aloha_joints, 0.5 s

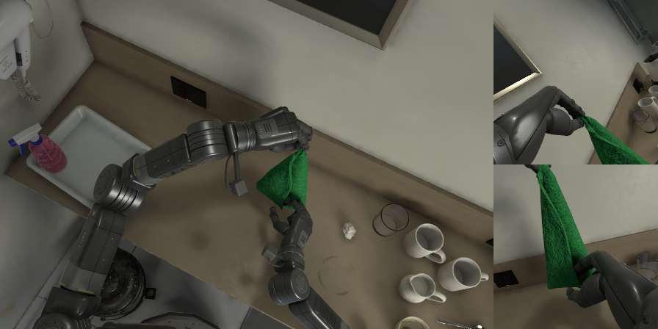R joints 68 39 -46 129 -156 75 -76, 546 -72 181, 48 67 -56, 88 -40 27, 17, tips 15 28 124, 24 60 126, 6 60 125, -10 40 66, -21 39 60. L joints 108 11 -43 74 65 -66 13, 612 -59 417, 43 -44 -79, -55 57 -61, 0, tips 16 -37 126, 26 -50 126, 8 -52 127, -10 -42 56, -22 -42 51. Torso joints 187. Camera 168 -90 1258, 38 12 -92, 45 -89 6
[1.880, 0.184, -0.752, 1.286, 1.132, -1.150, 0.230, 0.00, 0.016, -0.037, 0.126, 0.026, -0.050, 0.126, 0.008, -0.052, 0.127, -0.010, -0.042, 0.056, -0.022, -0.042, 0.051, 1.183, 0.684, -0.806, 2.247, -2.718, 1.315, -1.322, 0.17, 0.015, 0.028, 0.124, 0.024, 0.060, 0.126, 0.006, 0.060, 0.125, -0.010, 0.040, 0.066, -0.021, 0.039, 0.060, 0.187]

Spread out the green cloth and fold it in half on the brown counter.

[1.880, 0.184, -0.752, 1.286, 1.132, -1.150, 0.230, 0.00, 0.018, -0.065, 0.115, 0.020, -0.038, 0.121, 0.005, -0.039, 0.120, -0.011, -0.043, 0.056, -0.021, -0.041, 0.051, 1.187, 0.687, -0.802, 2.228, -2.709, 1.299, -1.331, 0.00, 0.015, 0.037, 0.124, 0.024, 0.049, 0.125, 0.006, 0.050, 0.125, -0.010, 0.040, 0.066, -0.021, 0.039, 0.060, 0.187]
